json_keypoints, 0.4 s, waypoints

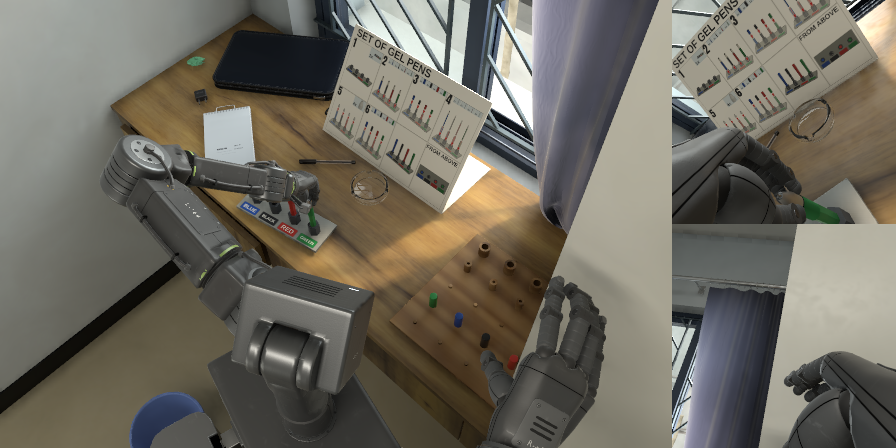R 234 -121 1640, 53 74 -42, 65 -3 76, 81, tips 13 -10 103, 18 89 104, 3 90 105, -11 90 102, -24 88 86. L 297 556 1008, 0 0 -100, -86 -50 0, 7, tips 13 -29 105, 20 -48 106, 5 -50 105, -8 -34 52, -18 -33 48. Base. Camera 5 -276 2165, 22 53 -82, 87 -49 -8
{"right": {"points": [170.6, -209.0, 1690.7, 201.6, -119.2, 1601.7, 266.5, -121.9, 1678.5], "thumb": [12.6, -10.4, 103.3], "index": [17.7, 89.0, 104.3], "middle": [3.3, 89.6, 105.3], "ring": [-10.5, 89.9, 102.2], "little": [-23.7, 87.9, 85.8]}, "left": {"points": [297.2, 556.0, 1128.1, 285.0, 549.3, 1008.2, 308.5, 563.0, 1008.1], "thumb": [12.7, -29.0, 104.7], "index": [19.8, -48.2, 105.6], "middle": [5.5, -49.6, 105.2], "ring": [-7.9, -34.1, 51.7], "little": [-18.3, -33.0, 47.6]}, "base": [0.0, 0.0, 0.000]}

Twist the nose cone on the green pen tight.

{"right": {"points": [172.0, -208.8, 1690.5, 202.9, -119.0, 1601.6, 268.0, -121.7, 1678.3], "thumb": [12.5, -10.3, 103.3]}, "left": {"points": [297.0, 558.4, 1129.4, 288.7, 562.3, 1009.3, 307.3, 554.9, 1009.5], "thumb": [13.2, -32.7, 103.8], "index": [19.2, -45.7, 104.8], "middle": [5.4, -48.4, 104.6], "ring": [-7.9, -34.1, 51.5], "little": [-18.1, -33.0, 47.6]}, "base": [0.1, 0.0, 0.000]}
